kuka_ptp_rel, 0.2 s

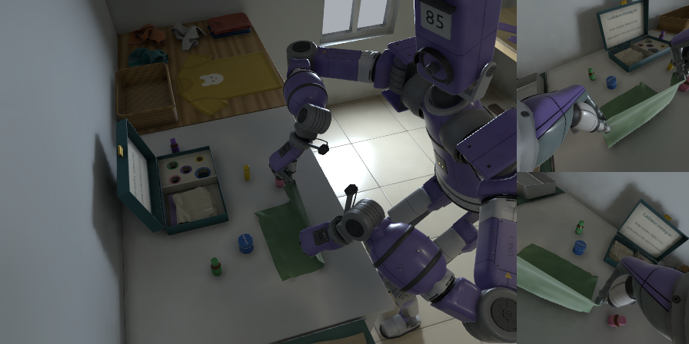R joints 116 45 -89 127 58 -88 87, 459 -104 122, -16 2 -99, 98 -9 -16, 0, tips 7 50 121, 19 37 120, 6 46 62, -11 43 56. L joints 83 56 -53 125 66 -75 59, 455 117 120, -24 -30 -92, -96 17 20, 0, tips 16 -42 126, 16 -55 126, 6 -45 63, -10 -43 56. Torso joints 370. Base. Camera 711 624 971, -15 -68 -72, -96 27 -5

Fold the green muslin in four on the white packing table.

R: PTP_REL {A1 -0.30, A2 -0.64, A3 0.25, A4 -3.32, A5 0.85, A6 1.26, A7 -2.58}
L: PTP_REL {A1 0.50, A2 -1.52, A3 -0.38, A4 -2.95, A5 0.52, A6 -0.30, A7 -1.61}
